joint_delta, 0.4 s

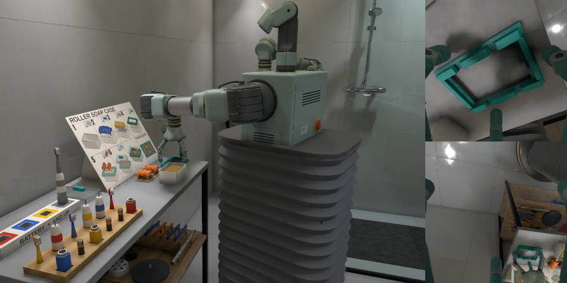R joints 115 76 -79 133 -117 143 97, 289 -349 273, 0 0 -100, 0 100 0, 142, tips 0 -82 147, 71 41 147, -71 41 147. L joints 84 5 -95 70 -124 98 -35, 548 -24 26, 0 -1 -100, 32 -95 1, 113, tips 0 64 147, 56 -32 147, -56 -32 147. Torso joints 342. Base. Camera -430 970 475, 59 -77 -26, -79 -61 0

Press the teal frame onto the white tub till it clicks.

L489498495497493489506500t500500500i500500500m500500500 B500500500
